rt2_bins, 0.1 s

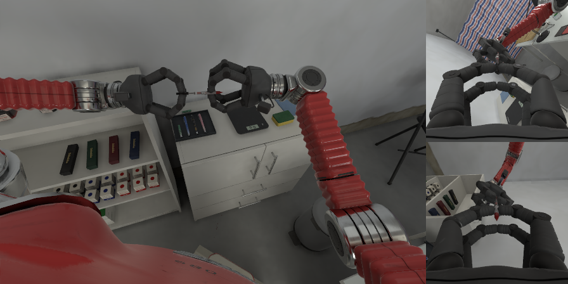R 415 230 1224, -50 87 0, 1 0 100, 2, tips 18 -9 130, 18 9 131, -18 6 129, -18 -6 129. L 389 271 1214, 50 -87 2, -45 -28 -85, 2, tips 18 9 131, 18 -9 132, -18 -7 131, -18 7 131. Camera 83 36 1490, 56 30 -77, 47 -88 0

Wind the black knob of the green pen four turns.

0 128 128 128 128 128 128 255 128 128 128 128 128 128 128 128 128 128 128 128 128 128 128 133 119 130 255 128 126 126 128 130 126 128 131 127 128 126 127
